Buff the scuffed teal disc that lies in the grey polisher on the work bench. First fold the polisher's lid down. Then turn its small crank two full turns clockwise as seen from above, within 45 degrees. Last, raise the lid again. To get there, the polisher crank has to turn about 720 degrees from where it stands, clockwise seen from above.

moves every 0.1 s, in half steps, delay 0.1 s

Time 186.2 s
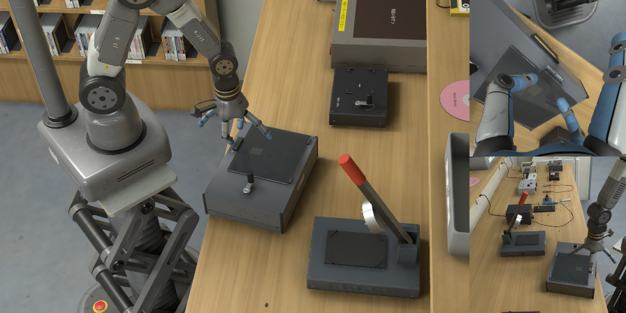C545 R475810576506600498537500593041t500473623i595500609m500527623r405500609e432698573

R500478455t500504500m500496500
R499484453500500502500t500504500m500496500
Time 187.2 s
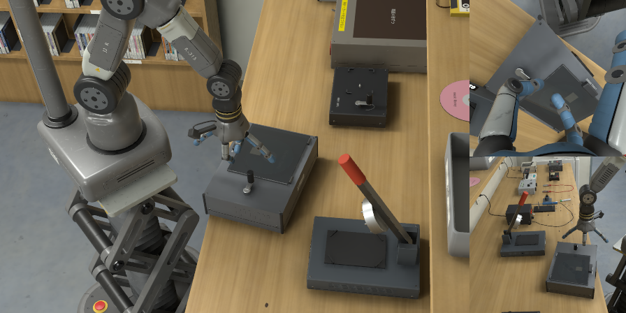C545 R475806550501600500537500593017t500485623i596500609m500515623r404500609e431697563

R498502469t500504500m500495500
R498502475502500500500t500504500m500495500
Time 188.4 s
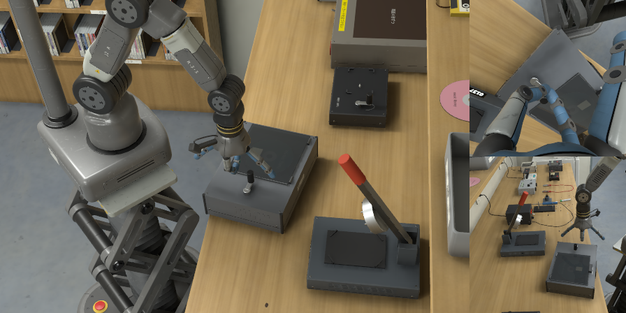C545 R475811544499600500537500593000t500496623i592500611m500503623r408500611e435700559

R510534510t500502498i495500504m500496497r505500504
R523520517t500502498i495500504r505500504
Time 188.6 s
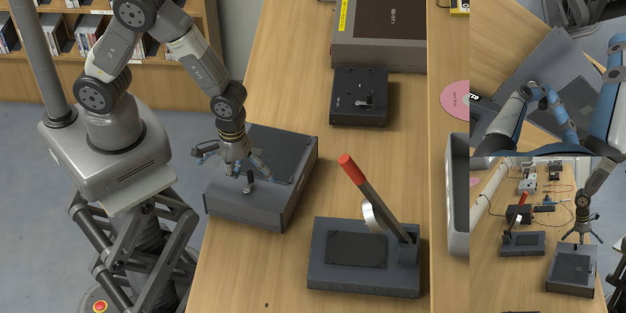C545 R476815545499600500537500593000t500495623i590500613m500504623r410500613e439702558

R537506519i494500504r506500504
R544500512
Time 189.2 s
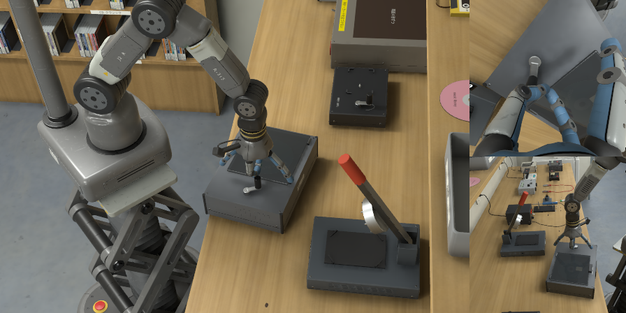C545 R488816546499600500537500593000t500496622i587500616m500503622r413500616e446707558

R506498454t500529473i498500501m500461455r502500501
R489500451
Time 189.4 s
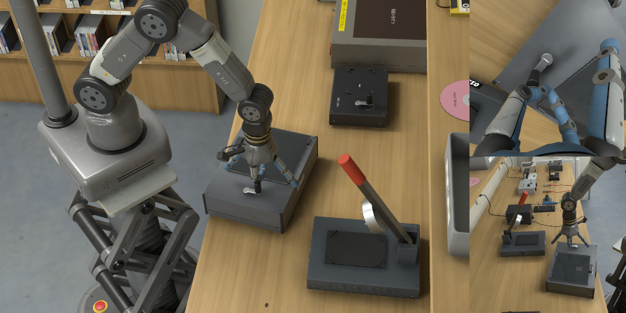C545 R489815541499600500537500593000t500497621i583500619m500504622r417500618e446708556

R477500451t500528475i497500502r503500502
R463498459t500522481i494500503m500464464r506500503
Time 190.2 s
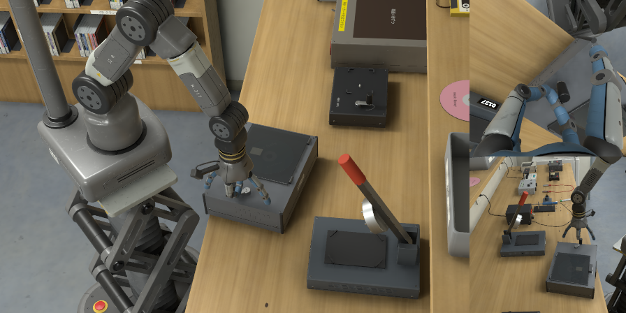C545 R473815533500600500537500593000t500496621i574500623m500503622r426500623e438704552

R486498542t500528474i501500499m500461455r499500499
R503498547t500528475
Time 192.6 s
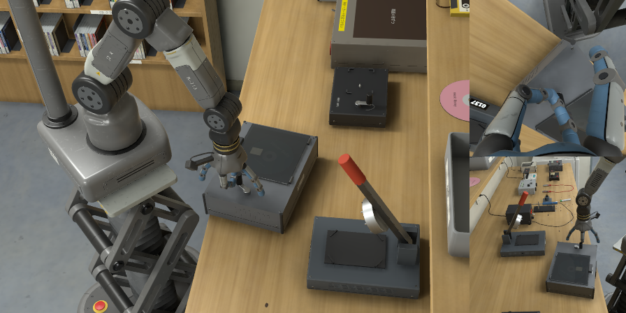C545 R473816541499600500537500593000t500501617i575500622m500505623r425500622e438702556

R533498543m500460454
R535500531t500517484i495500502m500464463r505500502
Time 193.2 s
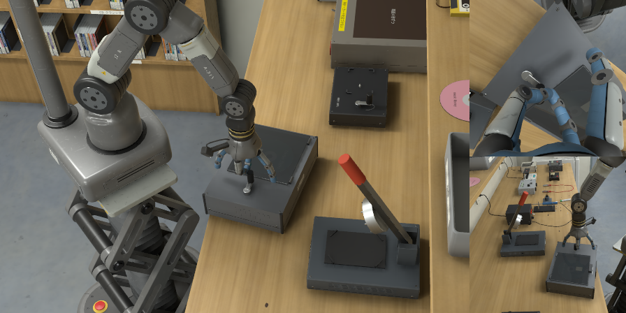C545 R480816548499600500537500593000t500501618i570500624m500505623r430500624e442704559

R498498498t500517487i503500499m500465467r496500499
R498494498t500518486i503500499m500464465
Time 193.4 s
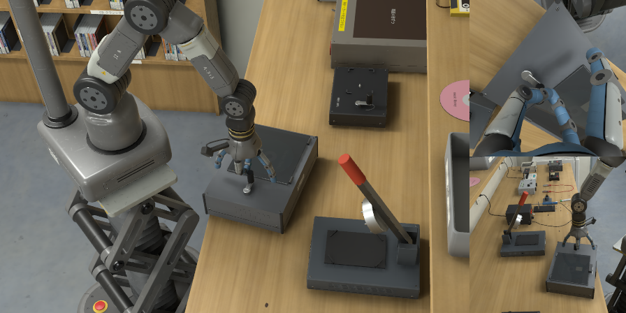C545 R480816548499600500537500593000t500501618i572500624m500506623r428500623e442704559

R498476498t500507494i508500496m500475479r492500496
R499460504t500483503i515500492m500503495r484500491
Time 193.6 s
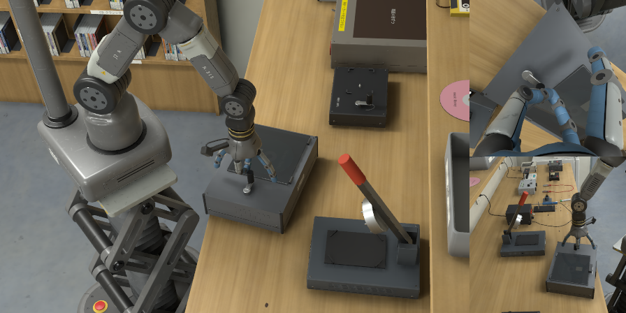C545 R480814548499600500537500593000t500501618i574500623m500506624r426500623e440703560

R495456526498500498500t500470504i515500492m500527500
R489462551499500496500t500467504i514500491m500530501r485500491
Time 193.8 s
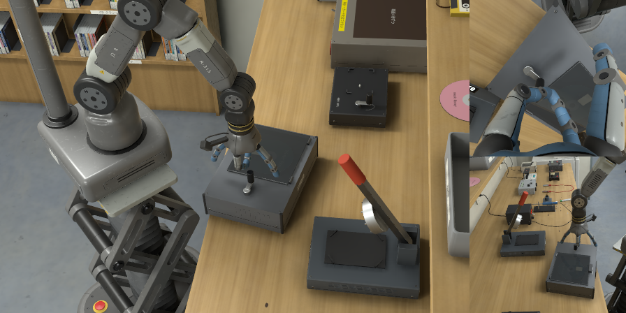C545 R480809550500600500537500593006t500489620i584500618m500508620r416500617e437700562

R482474574499500496500t500475502i511500492r488500491
R480488588499500496500t500488501i508500493
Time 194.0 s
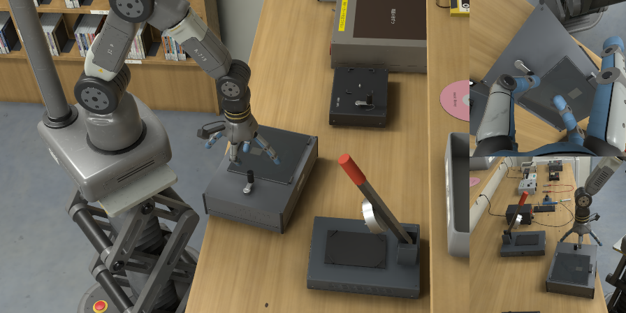C545 R479806558502600499537500593047t500469622i590500613m500530624r408500612e433698566

R480500594499500496500i506500495
R481510590499500496500m500502500
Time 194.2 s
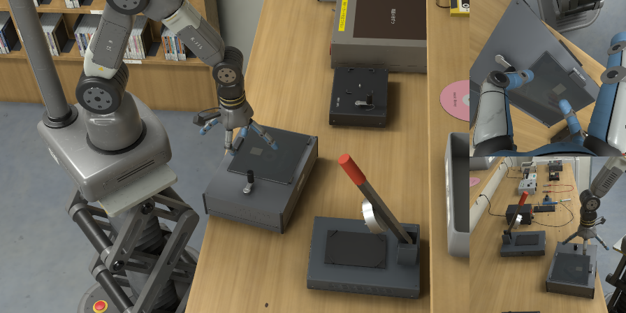C545 R476806569504600498537500593056t500465623i594500610m500535624r405500609e430697570

R486518566499500496500
R490524541t500501500m500499499
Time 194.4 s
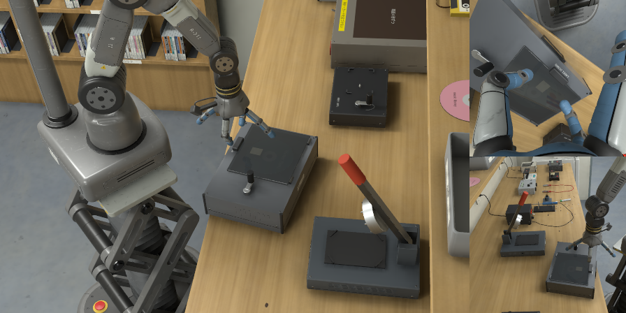C545 R475808577506600497537501593057t500465623i596500608m500535624r404500608e431697573

R494516519
hold
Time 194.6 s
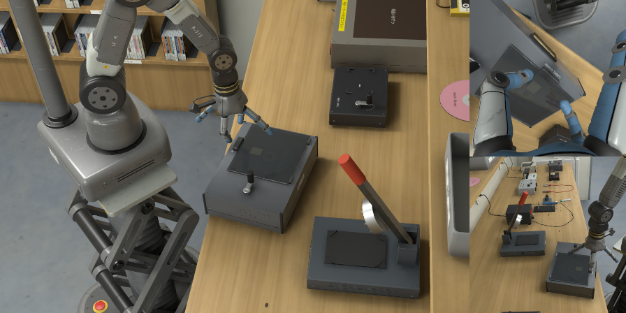C545 R474810579506600497537501593056t500465623i597500608m500534623r404500608e432698575

R500498498500500498500
hold
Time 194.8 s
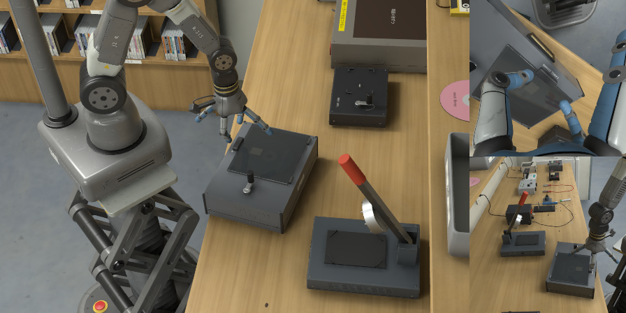C545 R474810579506600497537500593055t500466623i596500608m500534623r404500608e432698575

hold
hold
hold
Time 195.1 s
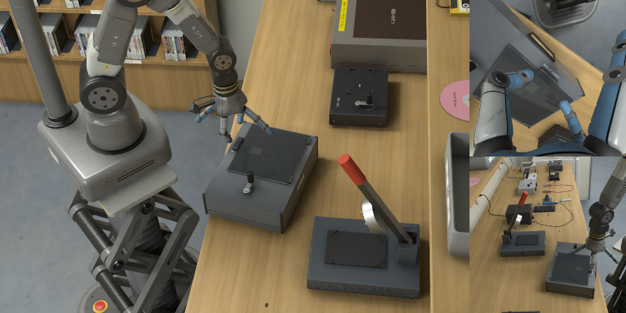C545 R474810579506600497537500593055t500466623i596500608m500534623r404500608e432698575

hold
R500498498
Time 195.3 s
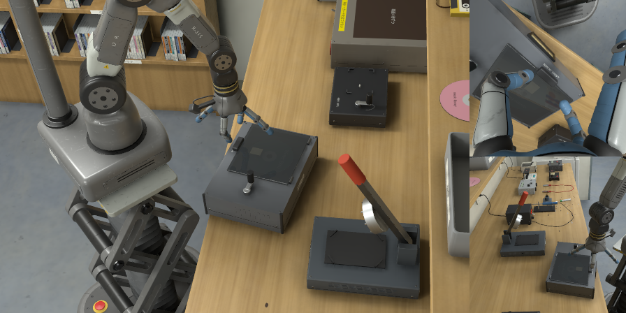C545 R474810579506600497537500593055t500466623i596500608m500534623r404500608e432698575

hold
R500500498
hold
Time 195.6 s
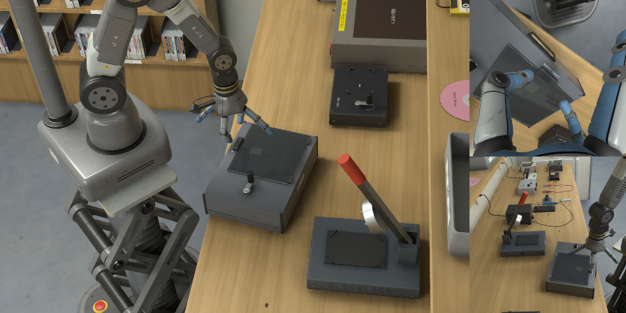C545 R475810579506600497537500593055t500466623i596500608m500534623r404500608e432698575

hold
R500516498
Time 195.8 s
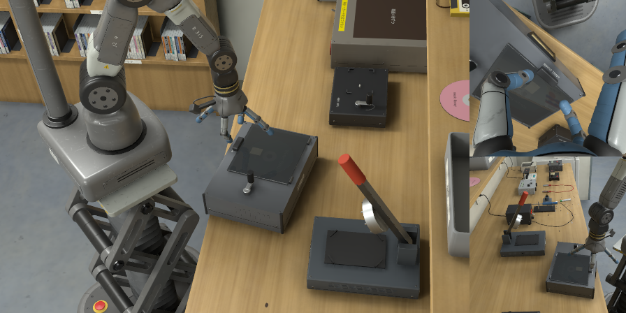C545 R475810579506600497537500593055t500466623i596500608m500534623r404500608e432698575

R500534498
R500538498
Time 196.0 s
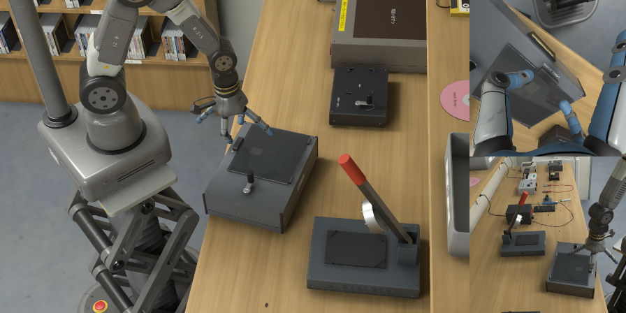C545 R475813579506600497537500593055t500466623i596500608m500534623r404500608e436699575

R502536498t500503500m500497500
R500528498t500508498i498500502m500488497r502500502
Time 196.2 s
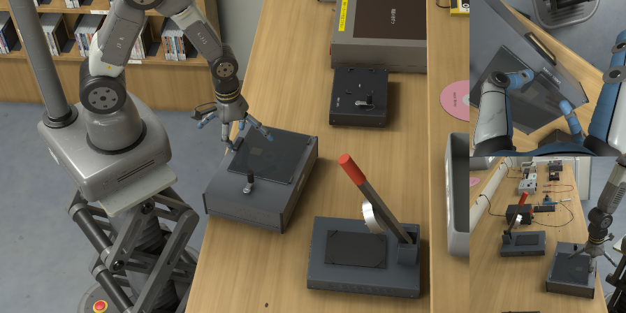C545 R475817579506600497537500593055t500466623i596500608m500534623r404500608e439702576

R500520498t500503500i499500500m500497500r500500501
Rt500513496i498500502m500482494r502500502
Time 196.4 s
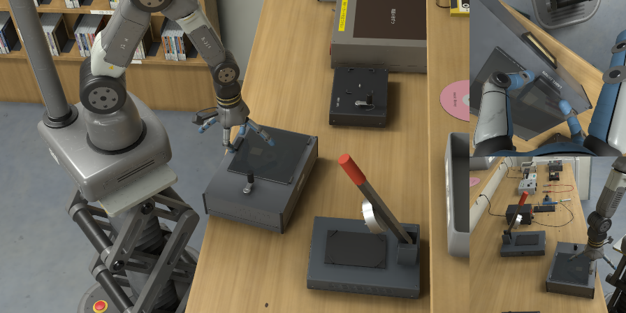C545 R475820579506600497537500593045t500470622i596500609m500529622r404500609e441703576

Rt500498501i500500499m500503501r500500499
R498498498i503500498m500504502
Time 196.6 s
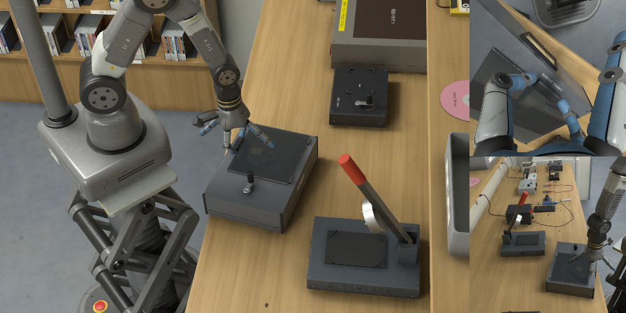C545 R475821579506600497537500593040t500473622i594500611m500527622r405500610e442703576

Rt500509497i501500499m500486495r499500499
Rt500524489i499500501m500467482r501500501
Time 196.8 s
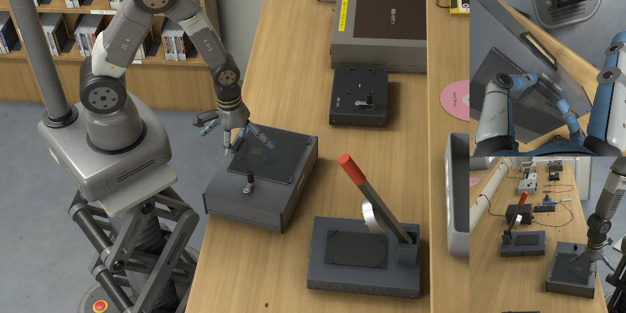C545 R475821579506600497537500593046t500470623i595500610m500530623r407500611e442703576

Rt500533481i495500504m500456468r503500503
Rt500529482r505500504
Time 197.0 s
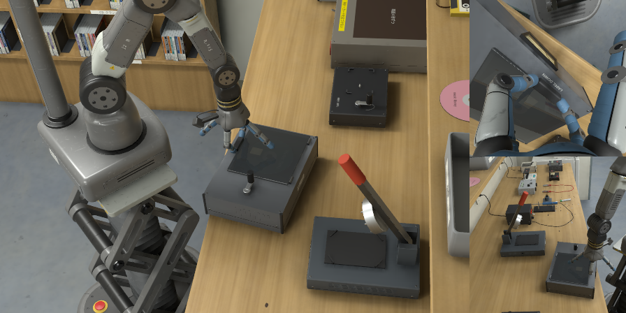C545 R475821579506600497537500593038t500475621i595500610m500526622r408500612e442703576

Rt500530482i495500504m500458469r506500504
Ri495500504r505500504
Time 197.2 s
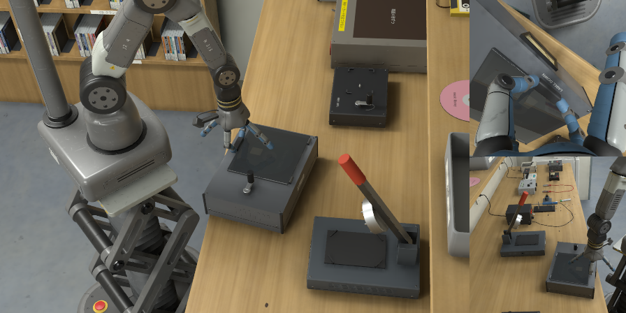C545 R475821579506600497537500593037t500475621i591500613m500526622r410500614e442703576

Ri495500504
Ri494500504r505500503
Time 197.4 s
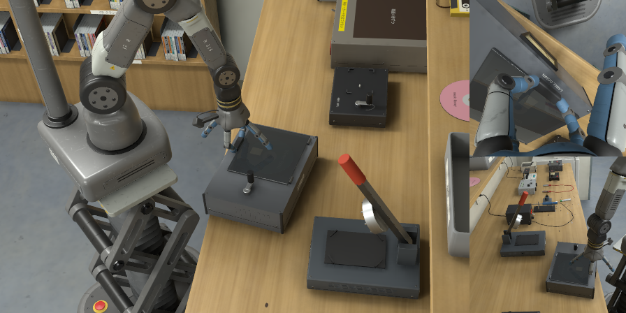C545 R475821579506600497537500593037t500475621i589500615m500526622r413500616e442703576

Ri496500502r503500502
hold
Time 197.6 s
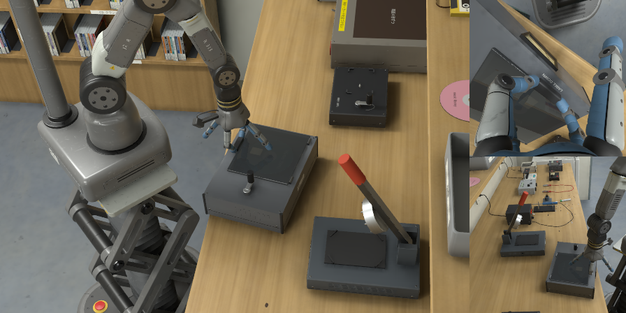C545 R475821579506600497537500593037t500475621i585500617m500526622r416500618e442703576

Ri497500502r502500501
Ri495500503r501500501
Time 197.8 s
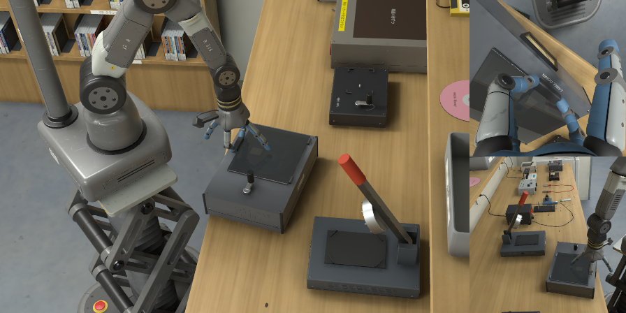C545 R475821579506600497537500593037t500475621i584500618m500526622r416500618e442703576

R498496500
Ri497500501r501500500
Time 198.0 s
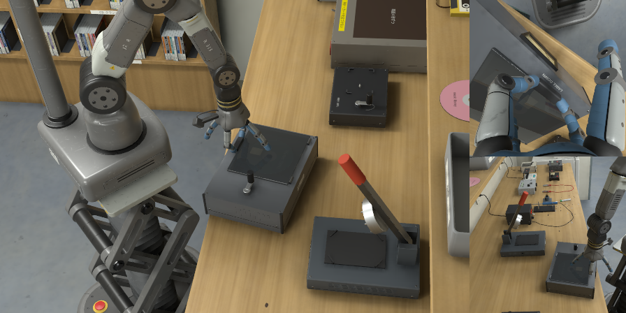C545 R475821579506600497537500593037t500475621i582500619m500526622r417500619e442703576

Ri499500501r499500499
Ri498500501
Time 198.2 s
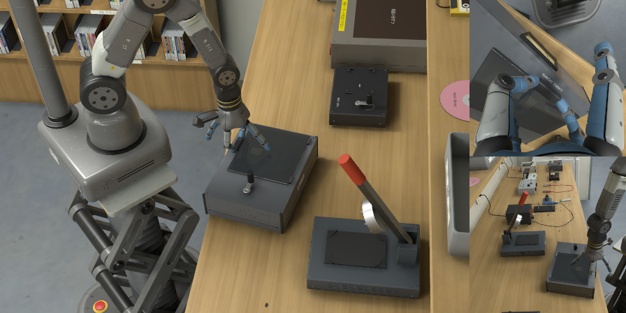C545 R475821579506600497537500593037t500475621i579500620m500526622r418500619e442703576

R498494498r502500501
R498488498i501500499
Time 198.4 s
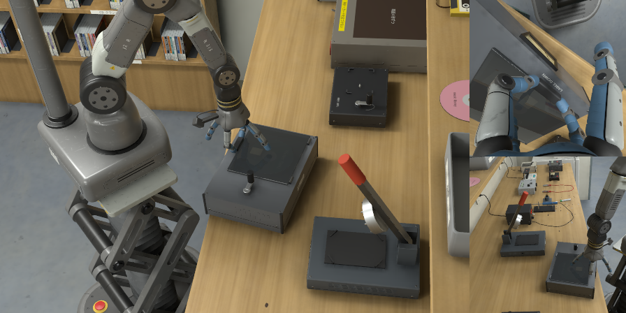C545 R475821579506600497537500593037t500475621i579500621m500526622r417500618e442703576

R500478498i500500499
R503464496500500498500
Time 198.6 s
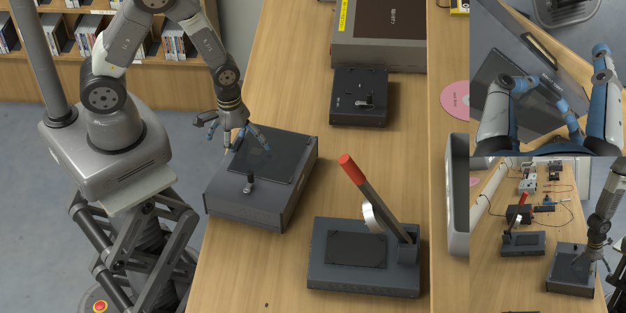C545 R475820579506600497537500593037t500475621i579500621m500526622r419500620e440702576

R505456497i498500501r502500501
R509444494498498498500i497500501
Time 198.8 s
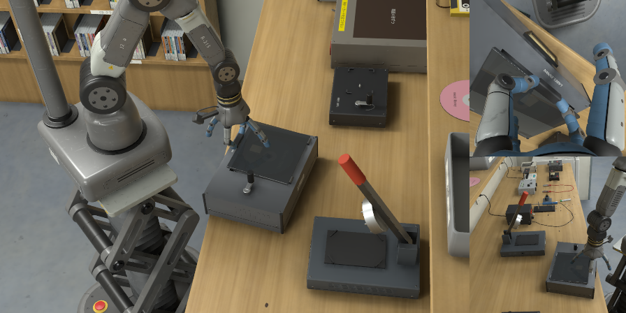C545 R476816579507600497537500593037t500476621i578500621m500526622r420500620e436700575

R516434491499500496500
R527428489499500496500
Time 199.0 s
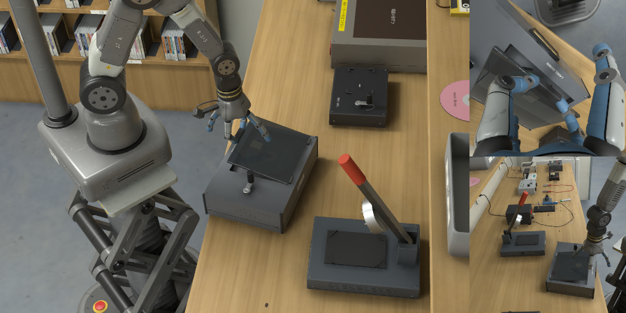C545 R478810578508600497537500593037t500476621i577500621m500526622r421500621e431697574

R534426484499500496500
R544428480499500494500
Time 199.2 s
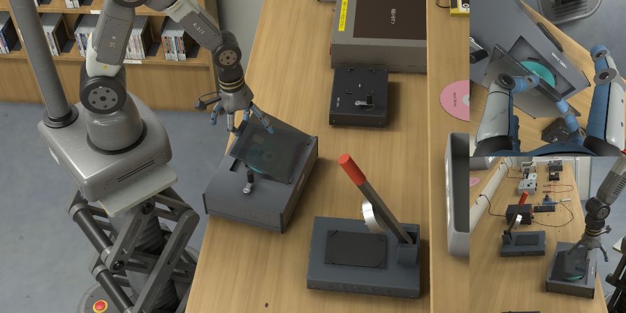C545 R481802577509599496537500593037t500475621i575500622m500526622r421500621e428696573

R551434479497500493500
R557440476
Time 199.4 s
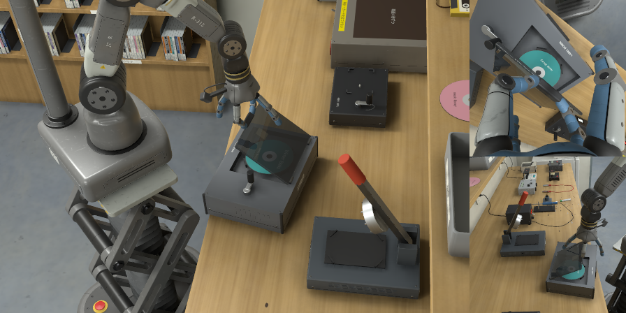C545 R486795574511599496537500593037t500475621i575500622m500526622r421500621e427695572

R562448473499500496500
R569456470499500494500
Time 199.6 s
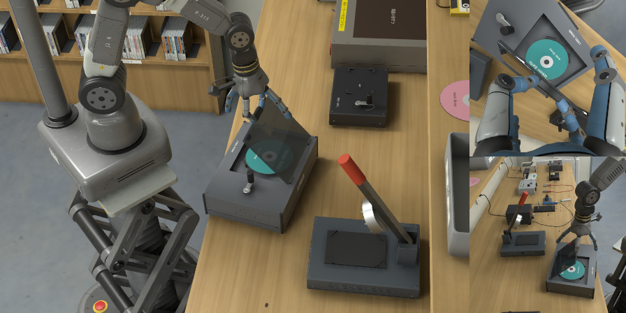C545 R493789572512599495537500593037t500475621i575500622m500526622r421500621e429696571

R573464469497500493500
R575476469497500493500
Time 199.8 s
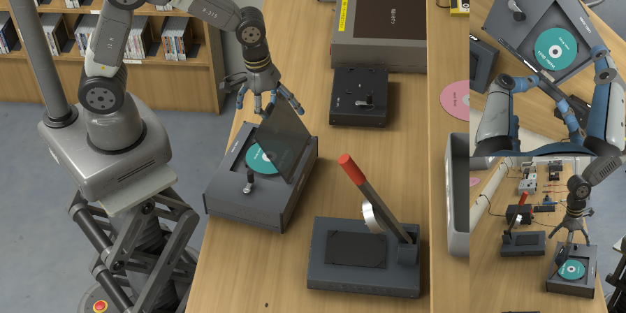C545 R501785569514599495537500593037t500475621i575500622m500526622r421500621e433698571

R575484469497500493500
R566490472
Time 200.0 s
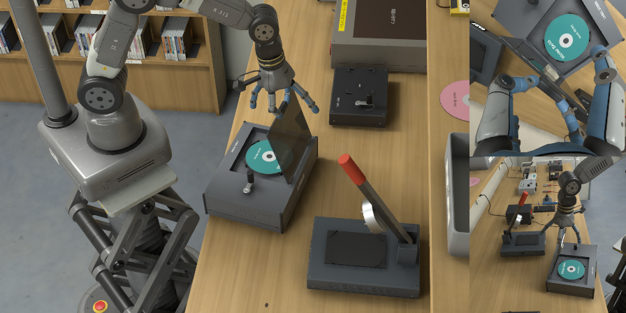C545 R509783565516599494537500593037t500475621i575500622m500526622r421500621e438701570

R560498474499500496500
R546502480
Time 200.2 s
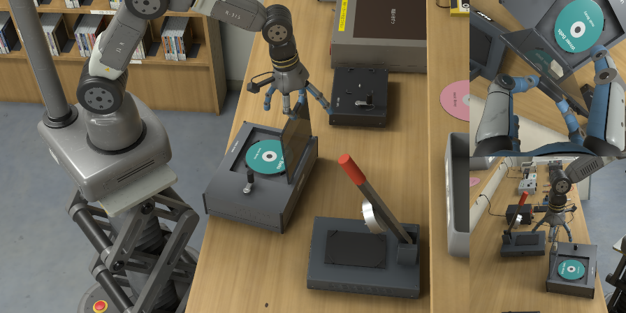C545 R516782562517598493537500593037t500475621i575500622m500526622r421500621e443704568

R533504486499500496500
R518500491
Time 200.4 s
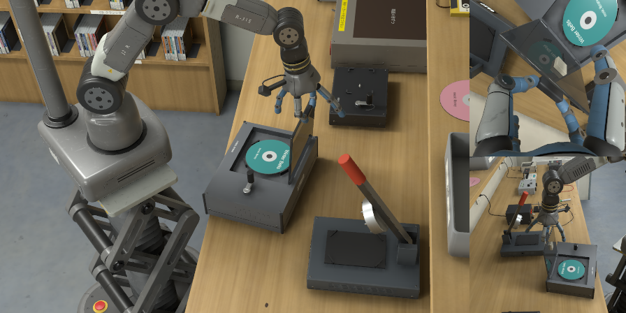C545 R521783560518598493537500593037t500475621i575500622m500526622r421500621e446706568

R505498497
hold
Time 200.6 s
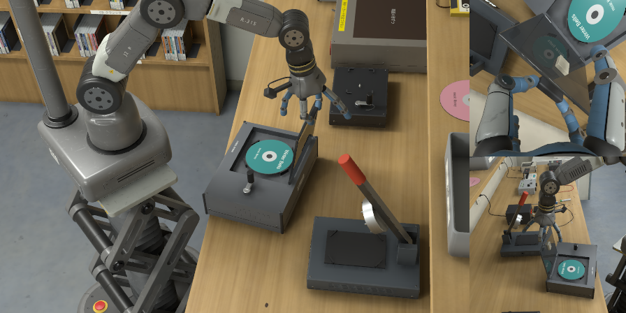C545 R522783560518598493537500593037t500475621i575500622m500526622r421500621e447707568

hold
R498498500t500516492m500475488
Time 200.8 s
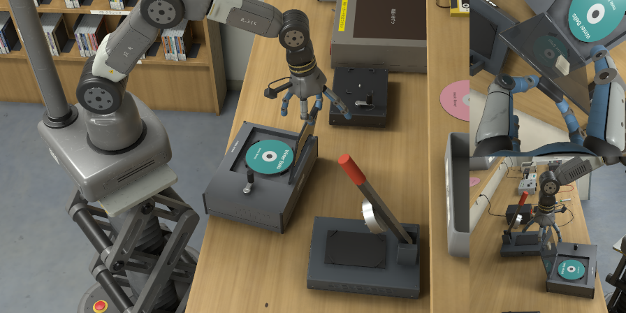C545 R522783560519598493537500593038t500475621i575500622m500526622r421500621e447707568

Rt500499500m500499500
Rt500498500m500502500
R496496499t500496500m500504500
R496492499t500490500i506500497m500511500r495500497
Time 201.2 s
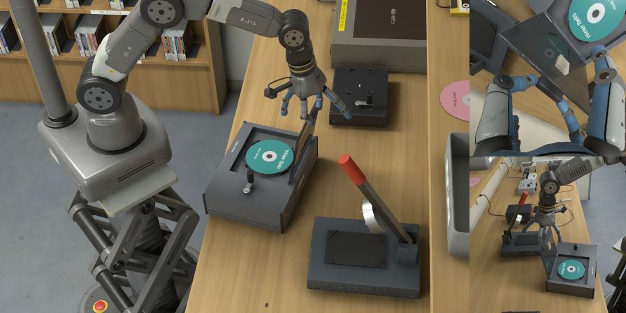C545 R522783560519598493537500593042t500473622i575500622m500528622r421500621e447707568

R496486499t500474501i513500493m500526500r490500494
R494476501t500466502i513500493m500534501r486500491
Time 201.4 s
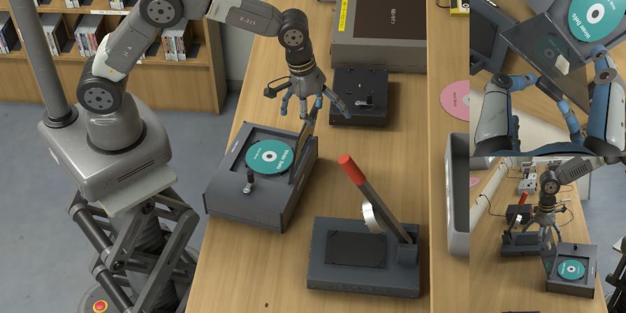C545 R522782560519598493537500593052t500467622i577500621m500532622r420500620e446706568

R492466501t500466502i514500491m500536501
R487452504i510500493r492500494
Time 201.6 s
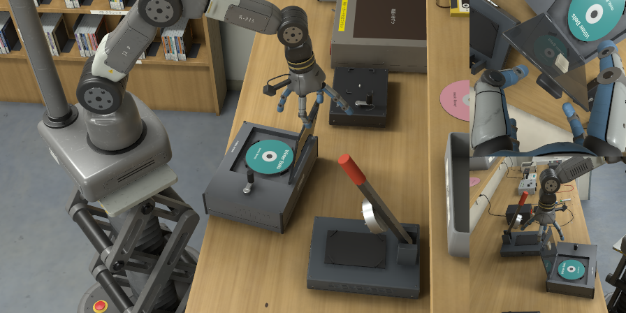C545 R522780560519598493537500593095t500445624i586500616m500554624r411500615e445705568

R483442505m500513499r495500496
R474438507t500495499i505500496m500504499r496500497
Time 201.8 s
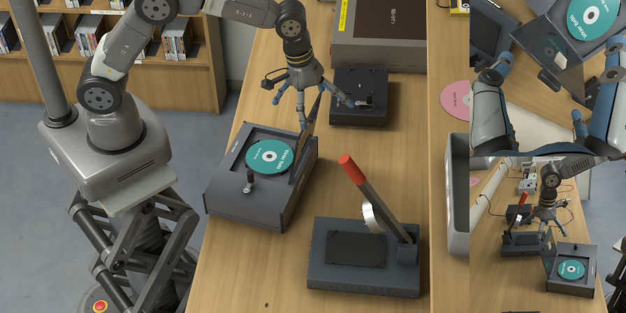C545 R520774561519598493537500593126t500430624i592500612m500571624r407500612e442703568

R468442510
R463446513
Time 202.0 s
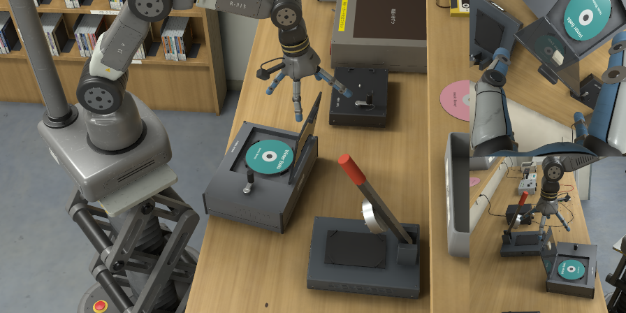C545 R517768562519598493537500593126t500428624i595500610m500572623r405500610e438701569

R461450515r498500498
R463462511
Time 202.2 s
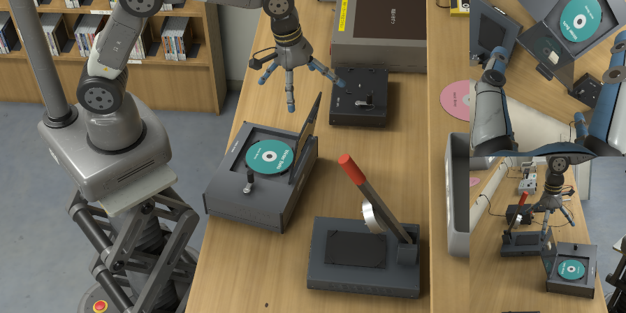C545 R513762563519598493537500593126t500427623i596500609m500572623r405500610e433698570

R472474507
R485486503
